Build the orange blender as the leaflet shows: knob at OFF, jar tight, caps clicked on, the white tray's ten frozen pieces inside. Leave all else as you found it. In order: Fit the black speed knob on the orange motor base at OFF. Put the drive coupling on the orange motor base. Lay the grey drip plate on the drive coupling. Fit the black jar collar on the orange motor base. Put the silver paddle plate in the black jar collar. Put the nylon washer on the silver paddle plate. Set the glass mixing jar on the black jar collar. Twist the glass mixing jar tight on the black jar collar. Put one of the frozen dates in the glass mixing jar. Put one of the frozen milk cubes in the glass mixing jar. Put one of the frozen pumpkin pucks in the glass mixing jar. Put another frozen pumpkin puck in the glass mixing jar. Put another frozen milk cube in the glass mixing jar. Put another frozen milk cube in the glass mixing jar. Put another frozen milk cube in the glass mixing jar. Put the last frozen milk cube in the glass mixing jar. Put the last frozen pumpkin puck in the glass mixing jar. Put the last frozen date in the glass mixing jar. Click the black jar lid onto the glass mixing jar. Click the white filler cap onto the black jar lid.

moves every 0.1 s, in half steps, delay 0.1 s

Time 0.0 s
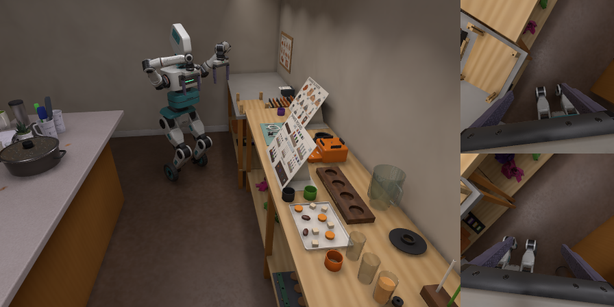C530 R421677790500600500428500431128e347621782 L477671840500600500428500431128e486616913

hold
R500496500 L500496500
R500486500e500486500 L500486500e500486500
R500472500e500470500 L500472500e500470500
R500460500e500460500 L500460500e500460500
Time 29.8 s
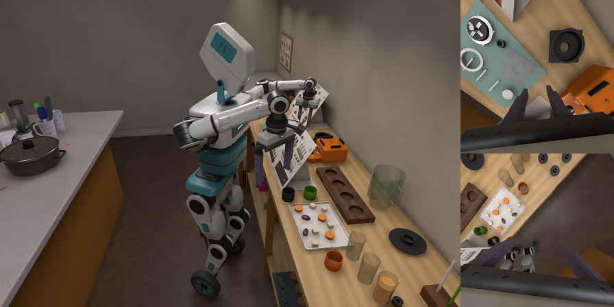C530 R530639454500600500422500438128e459598458 L609694666492599492584503446049e547641701

L495516599506478496500e462532513
L493516599506476496500e463528511
L493514599508476496500e468520509
L493514599508478496500e475514507
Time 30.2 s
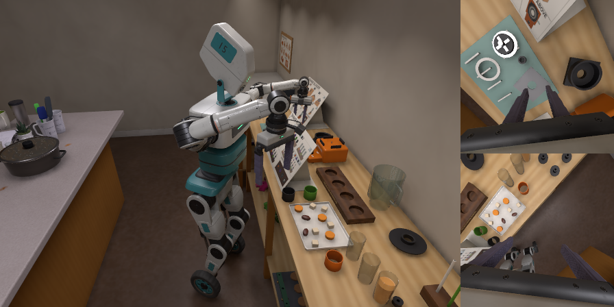C530 R530639455500600500422500438128e459598458 L608697688496600495592502462046e538647704

L493516599508478496500e477512505
L493520592508478496500e484512503
L496528560505486497500
L498536525
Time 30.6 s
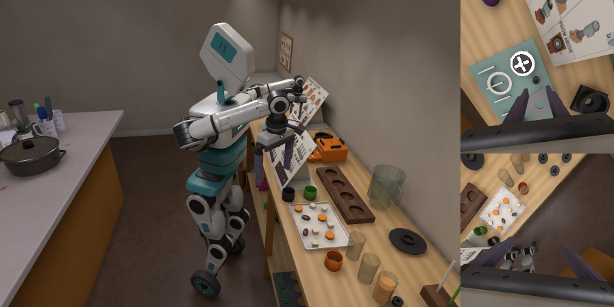C530 R530639455500600500422500438128e459598458 L606702711499600499598500480046e534650705

L502526507
L502508501
hold
hold
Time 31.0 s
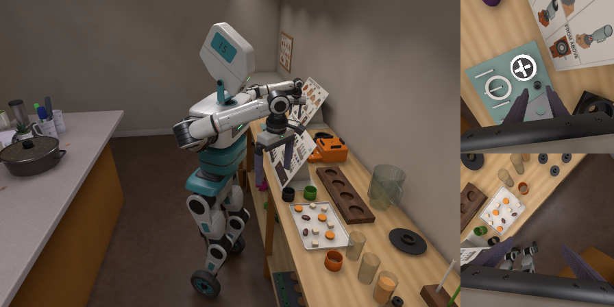C530 R530639454500600500422500438128e459598457 L606706713500600500598500480046e533651705

hold
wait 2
L499516496
L500532494501500498500
L500552494
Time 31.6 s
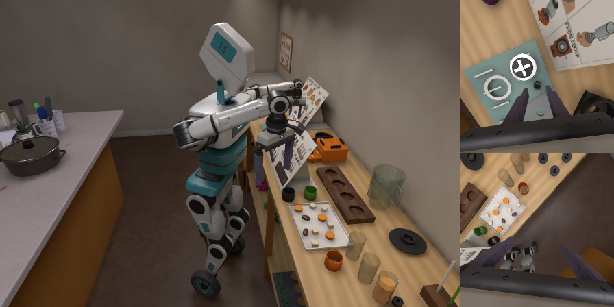C530 R530639454500600500422500438128e459598457 L606708712500600500598500480046e532651706

L499564496e492512499
L499554497e496512499
L500538500
L500524500
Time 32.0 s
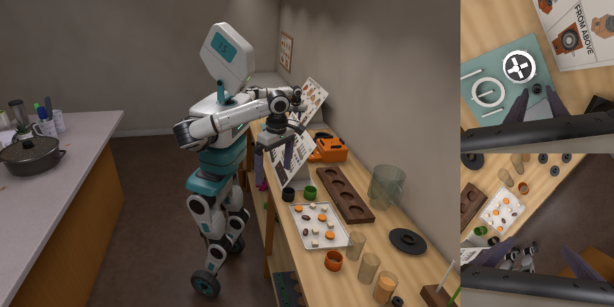C530 R530639455500600500422500438128e459598457 L606719711500600500598500480046e531653706

L500516500500500500460
L500510500500500500460
L500504500500500500460
L500500500500500500469
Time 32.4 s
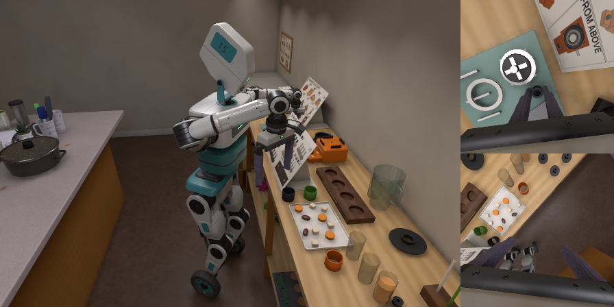C530 R530639454500600500422500438128e459598457 L606723712500600500598500480027e531653706

hold
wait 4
L501478498
L503454490
L514446464
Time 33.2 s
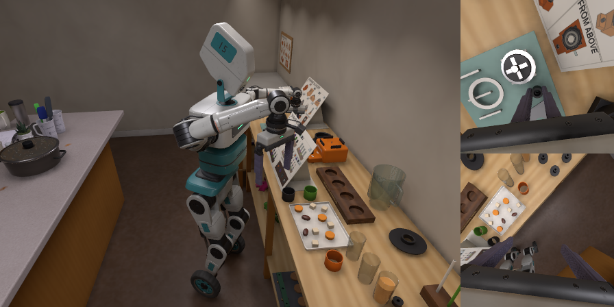C530 R530639455500600500422500438128e459598457 L606720711500600500598500480026e531653706

L527450435e529488495
L535456417e538484491
L536458413
L536460413
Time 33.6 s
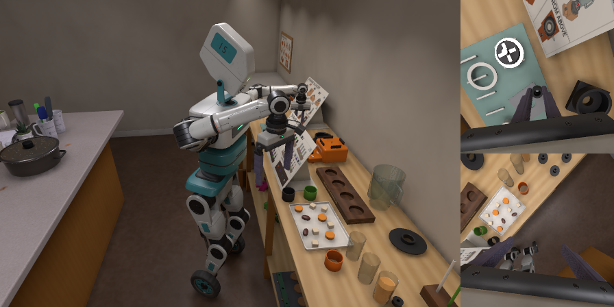C530 R530639454500600500422500438128e459598458 L612709697500600501598500480026e536650705

L537462411
L537462411
L537462411
L537464411
